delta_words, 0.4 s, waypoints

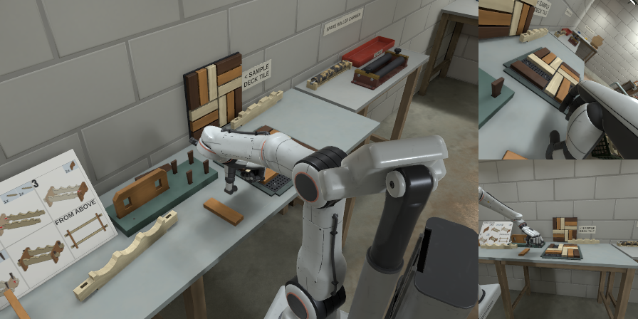R 3 883 1001, 0 100 0, 68 0 73, 31, tips 22 30 158, 23 103 160, 9 62 106, -14 57 94, -30 55 85. Base. Camera 1787, 0 61 79, 100 1 0

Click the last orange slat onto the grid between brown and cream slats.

R left 34 up 9 near 38 ccw 2 open 1t500500500i500500500m500500500r500500499l500500500 B500500500
